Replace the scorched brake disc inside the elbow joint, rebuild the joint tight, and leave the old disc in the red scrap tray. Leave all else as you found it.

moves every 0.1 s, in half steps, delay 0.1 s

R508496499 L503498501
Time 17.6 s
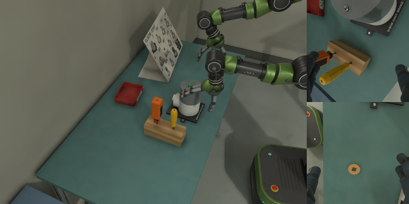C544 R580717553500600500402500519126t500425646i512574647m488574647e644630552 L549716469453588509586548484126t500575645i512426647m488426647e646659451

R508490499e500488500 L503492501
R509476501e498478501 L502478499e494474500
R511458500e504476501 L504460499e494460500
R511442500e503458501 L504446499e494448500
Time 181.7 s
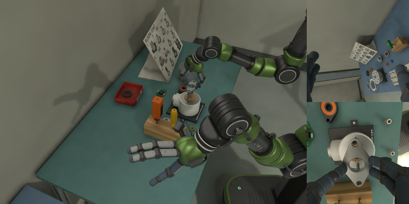C544 R547718503502600499591497459036t500473645i512526647m488526647e646683487 L495642335408532477531595508126t500575645i512426647m488426647e602667362

hold
hold
hold
R503502501503500501500
R503508501503502501500
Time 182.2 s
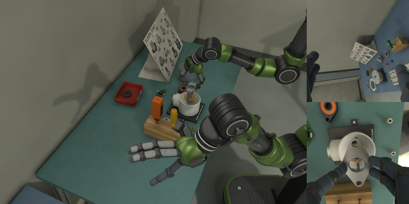C544 R547719503502600499591498459036t500473645i512526647m488526647e646683487 L495642335408532477531595508126t500575645i512426647m488426647e602667362

R502512499502502499500
R502510499
R502506499
hold
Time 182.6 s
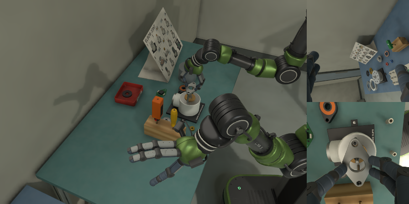C544 R547721503502600500591498458036t500473645i512526647m488526647e646683487 L495642335408532477531595508126t500575645i512426647m488426647e602667362

hold
hold
R503516501
R503534501
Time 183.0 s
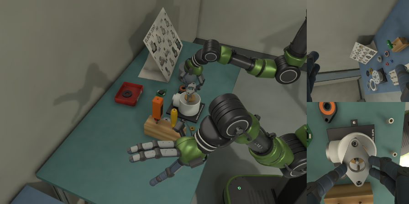C544 R547722503502600500591498458036t500473645i512526647m488526647e646683487 L495642335408532477531595508126t500575645i512426647m488426647e602667362

R503552501
R503556501
R503552501
R502540499
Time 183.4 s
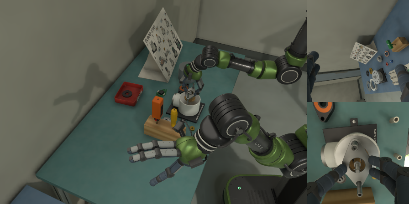C544 R547731503503600500591498458036t500473645i512526647m488526647e648684487 L495642335408532477531595508126t500575645i512426647m488426647e602667362

R502524499
hold
hold
R503498501
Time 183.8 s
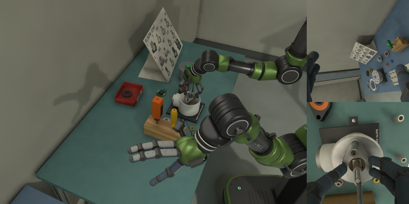C544 R547734503502600500591498458036t500473645i512526647m488526647e648684487 L495642335408532477531595508126t500575645i512426647m488426647e602667362

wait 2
Rt500516495i500486496m500487496
Rt500505498i500496498m500497498
Rt500493500i500507499m500507500
Rt500489500i500511499m500511500
Rt500488501i500512500m500512501
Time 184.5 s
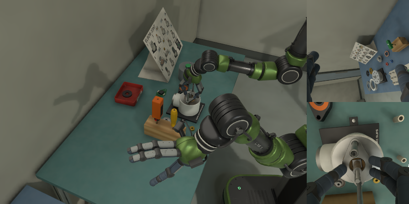C544 R547734503502600500591498458045t500468645i512530646m488531646e648684487 L495642335408532477531595508126t500575645i512426647m488426647e602667362

R502500499t500493500i500507500m500507500
Rm500502500
hold
R503490501
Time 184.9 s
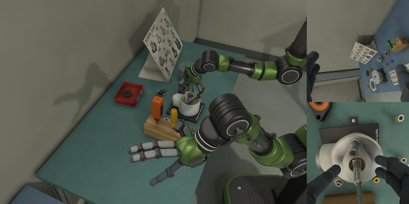C544 R547734503502600500591498458059t500461645i512537646m488537647e648684487 L495642335408532477531595508126t500575645i512426647m488426647e602667362

R503476501
R503456501
R503442501
R502430499
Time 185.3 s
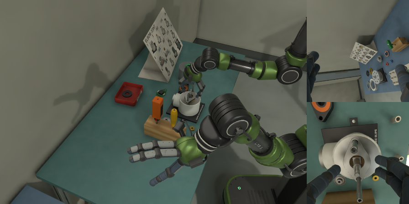C544 R547728503502600500591498458059t500461645i512537646m488537647e648684487 L495642335408532477531595508126t500575645i512426647m488426647e602667362

R502426499
R500432519500502500500
R496448554500506500500
R495472591500510500500
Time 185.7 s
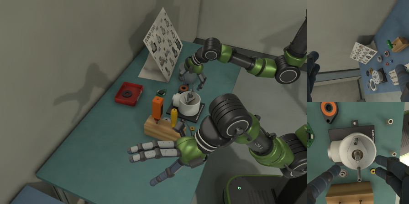C544 R547717506502600500590498457059t500461645i512537646m488537647e645683487 L495642335408532477531595508126t500575645i512426647m488426647e602667362

R490496614500514500500
R491522622499518498500
R491542622499520498500
R493562611500520500500
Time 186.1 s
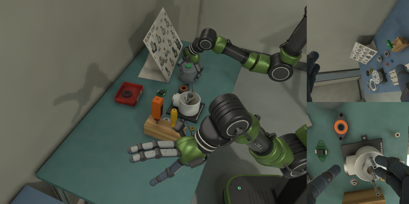C544 R545719526503600499586497449059t500461645i512537646m488537647e639682491 L495642335408532477531595508126t500575645i512426647m488426647e602667362

R493580598500518500500
R495596580501518502500
R498606560501516502500
R501602538501514502500
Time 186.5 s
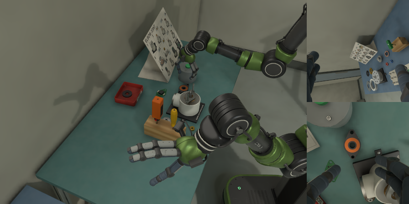C544 R544734541503600498580496440059t500461645i512537646m488537647e635681495 L495642335408532477531595508126t500575645i512426647m488426647e602667362

R500588519501512502500
R501566508
R501544502
R502524499
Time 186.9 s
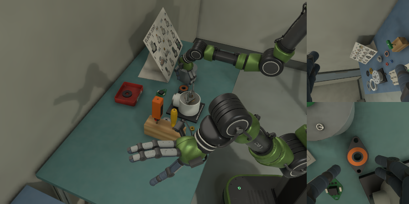C544 R543747543502600498577497436059t500461645i512537646m488537647e634681497 L495642335408532477531595508126t500575645i512426647m488426647e602667362

R502510499
hold
hold
hold
R502512499t500498501i500502501m500502500
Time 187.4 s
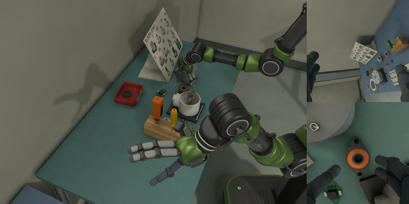C544 R543749543502600498577497436059t500461645i512537646m488537647e634681497 L495642335408532477531595508126t500575645i512426647m488426647e602667362

R504528499499502498500
R504542499t500498500i500502500
R502548499
R502544499m500501500
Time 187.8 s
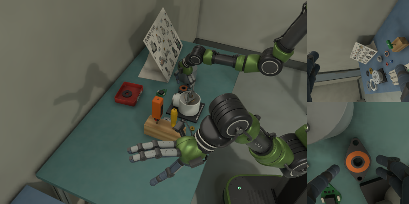C544 R544755543503600498576496435063t500459645i512539647m488539647e632680497 L495642335408532477531595508126t500575645i512426647m488426647e602667362

R502536499
R502522499
hold
hold
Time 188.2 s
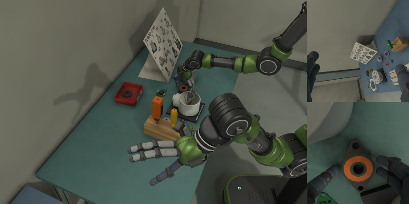C544 R544760543503600497576496435063t500459645i512540646m488539647e631680498 L495642335408532477531595508126t500575645i512426647m488426647e602667362

hold
Rt500504500i500496500m500496500
Rt500505500i500495500m500495500
Rt500505500i500495500m500495500
Rt500505500i500495500m500495500
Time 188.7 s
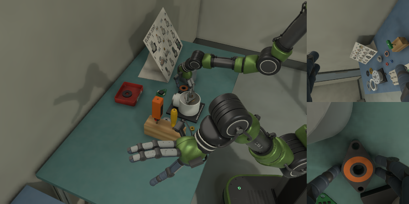C544 R544760543503600498576496435055t500463645i512536647m488535647e631680498 L495642335408532477531595508126t500575645i512426647m488426647e602667362

Rt500505500i500495500m500495500
Rt500501500i500495500m500495500
Rt500501500i500499500m500499500
Rt500516496i500489497m500488497
Rt500531489i500477494m500477493
Rt500540482i500469490m500468489
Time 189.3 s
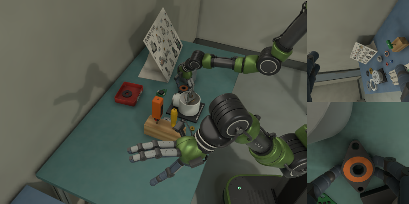C544 R544760543503600498576496435048t500467645i512532646m488532646e631680498 L495642335408532477531595508126t500575645i512426647m488426647e602667362

Rt500539483
Ri500468490m500467489
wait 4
R502496499
hold
hold
R502492499
R502486499
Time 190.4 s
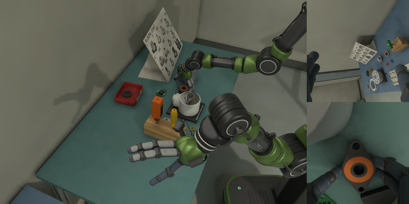C544 R544760543503600497576496435047t500468644i512532646m488532646e631680498 L495642335408532477531595508126t500575645i512426647m488426647e602667362

R502472499
R501454497500498500500
R502428495500496500500
R503404490500492500500
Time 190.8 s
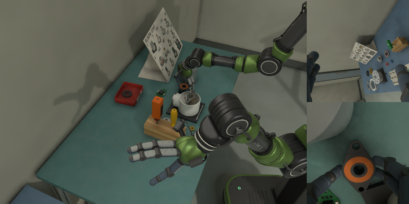C544 R544754543503600498577496436047t500468644i512532646m488532646e633680497 L495642335408532477531595508126t500575645i512426647m488426647e602667362

R503390484500488500500
R503386473500486500500
R505390460499486498500
R505394449499486498500
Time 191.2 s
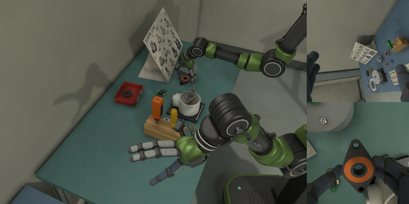C544 R544735539503600498581497442047t500468644i512532646m488532646e636681495 L495642335408532477531595508126t500575645i512426647m488426647e602667362

R505402437499486498500
R506414423499486498500
R510428409499486498500
R511442400500486500500
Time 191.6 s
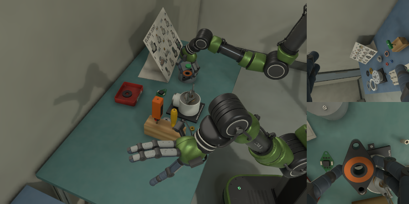C544 R545720527504600499586496448047t500468644i512532646m488532646e638682492 L495642335408532477531595508126t500575645i512426647m488426647e602667362

R510462392500486500500
R511480390499486498500
R510498405497490499500
R509514424497492499500
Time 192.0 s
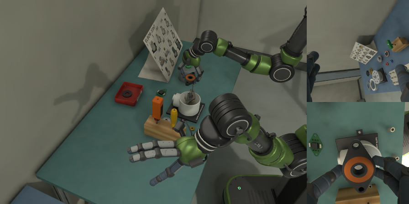C544 R546716509504600499589496455047t500468644i512532646m488532646e642683488 L495642335408532477531595508126t500575645i512426647m488426647e602667362

R505520456
R503518480
R502510495
hold
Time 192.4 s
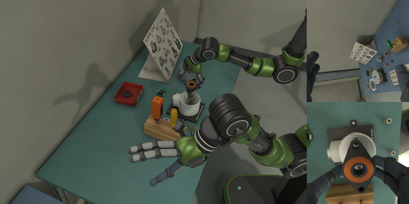C544 R547720503505600499590495457047t500468644i512532646m488532646e644683487 L495642335408532477531595508126t500575645i512426647m488426647e602667362

hold
hold
R503502501
R503508501
R503512501
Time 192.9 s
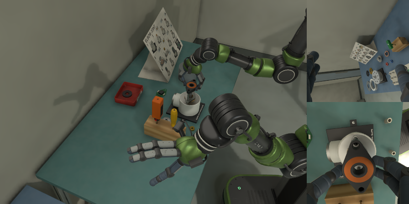C544 R547721503505600498590495457047t500468644i512532646m488532646e644683487 L495642335408532477531595508126t500575645i512426647m488426647e602667362

R503510501
hold
hold
R502498499
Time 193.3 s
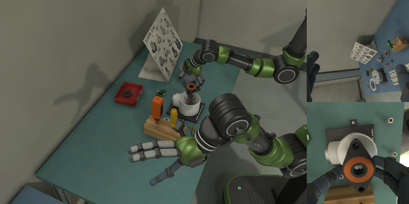C544 R547722503505600498590495457047t500468644i512532646m488532646e645683487 L495642335408532477531595508126t500575645i512426647m488426647e602667362

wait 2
Rt500537485i500468489
R503504501
R503518501
R503534501
R502544499
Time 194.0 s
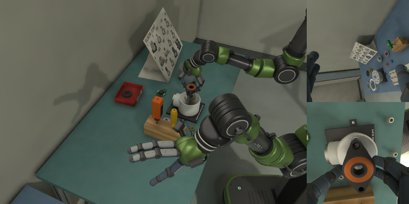C544 R547725503505600498590495457047t500468644i512532646m488532646e645683487 L495642335408532477531595508126t500575645i512426647m488426647e602667362

R502546499
R502538499
R502524499
hold
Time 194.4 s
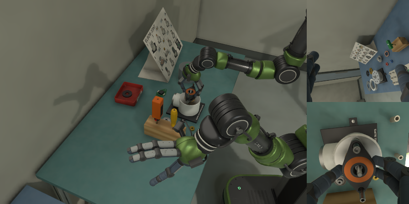C544 R547733503505600498590495457047t500468644i512532646m488532646e646683487 L495642335408532477531595508126t500575645i512426647m488426647e602667362

R503502501
hold
hold
hold
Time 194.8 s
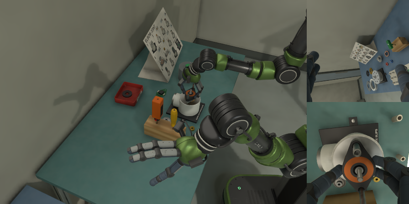C544 R547734503505600498590495457047t500468644i512532646m488532646e646683487 L495642335408532477531595508126t500575645i512426647m488426647e602667362

R502498499t500529490i500475492m500474492
Rt500510498i500491498m500491498
Rt500499500i500501500m500501500
Rt500498500i500502500m500502500
Rt500497500i500503500m500503500
Rt500497500i500504500m500504500
Rt500495500i500505500m500505500
Rt500496501m500503500
Ri500502500
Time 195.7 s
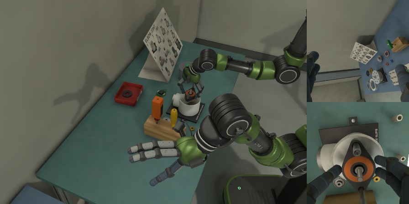C544 R547734503505600498590495457059t500462644i512538646m488538647e646683487 L495642335408532477531595508126t500575645i512426647m488426647e602667362

hold
R503496501
R503484501
R503468501
R502450499
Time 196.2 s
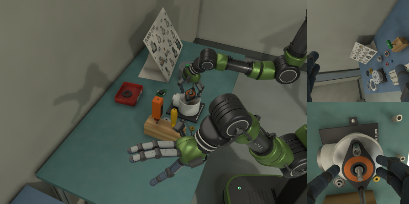C544 R547732503505600498590495457062t500460645i512539646m488539647e646683487 L495642335408532477531595508126t500575645i512426647m488426647e602667362

R502436499
R502430499
R499428498
R477432485
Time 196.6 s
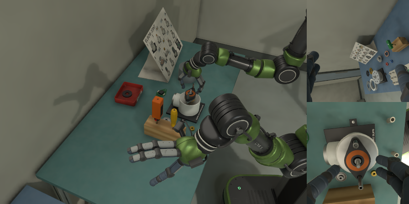C544 R547722503504600498590495457062t500460645i512539646m488539647e644683487 L495642335408532477531595508126t500575645i512426647m488426647e602667362

R452444466500498500500
R425474451
R411508441
R408540440501500502500
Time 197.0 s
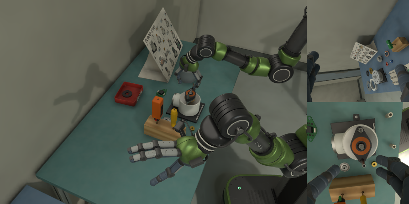C544 R538714497504600499591495458062t500460645i512539646m488539647e633681487 L495642335408532477531595508126t500575645i512426647m488426647e602667362

R413562442501498504500
R427584450
R438598459499498504500
R455608469499500504500
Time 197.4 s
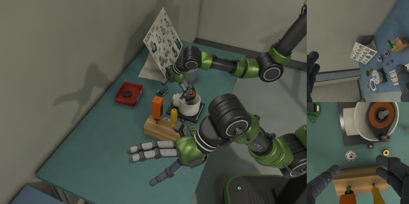C544 R523725488504600499591496458062t500460645i512539646m488539647e622678484 L495642335408532477531595508126t500575645i512426647m488426647e602667362

R468608477499500504500
R485596488
R494578496
R500554500
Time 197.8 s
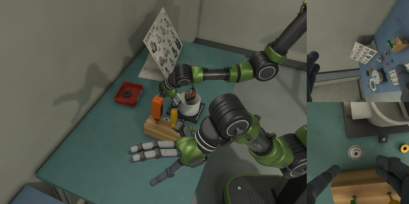C544 R517743484503600499591497458062t500460645i512539646m488539647e617675483 L495642335408532477531595508126t500575645i512426647m488426647e602667362

R502534499
hold
R503506501501500502500 L503498501
hold
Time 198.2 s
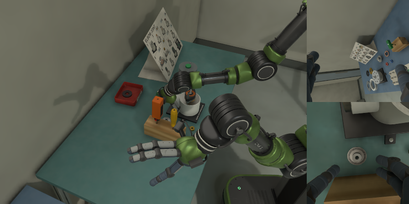C544 R517749483502600499591498459062t500460645i512539646m488539647e617675483 L495642335408532477531595508126t500575645i512426647m488426647e602667362

hold
hold
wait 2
R503508501t500508500i500492500m500492500
R503518501t500503500i500498500m500498500
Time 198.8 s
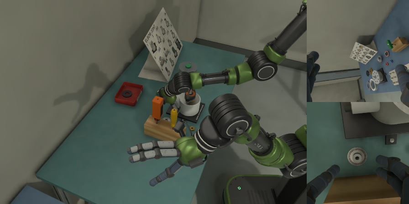C544 R517749484502600500591498458061t500460645i512539646m488539647e617675483 L495642335408532477531595508126t500575645i512426647m488426647e602667362

R502526499t500510498i500493499m500493499
R502528499t500505500i500495500m500495500
R502530499
R503530501t500502501i500496500m500496500
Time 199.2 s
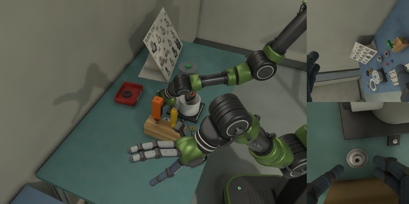C544 R517754483502600499591498458046t500469645i512532646m488531646e615674483 L495642335408532477531595508126t500575645i512426647m488426647e602667362

R503532501t500505500i500496500m500496500
R503530501t500514497i500490498m500490498
R503522501t500504500i500497500m500497500
Rt500497501i500501501m500501501
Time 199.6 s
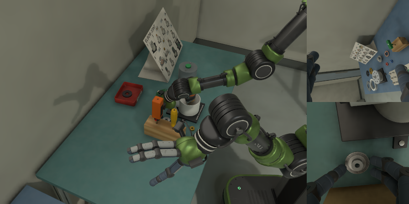C544 R517760483502600500591498459031t500477644i512525645m488525646e613673483 L495642335408532477531595508126t500575645i512426647m488426647e602667362

Rm500504501
Rt500492502
R503502501498498501500t500495501i500501500
hold
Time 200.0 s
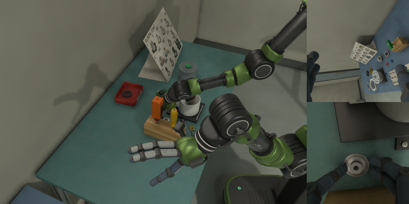C544 R517760484501600500591499459038t500472646i512527647m488527647e613673483 L495642335408532477531595508126t500575645i512426647m488426647e602667362

hold
R503500501500500500500t500498500
hold
Rt500503500i500496500m500497500
Rt500505500i500495500m500495500
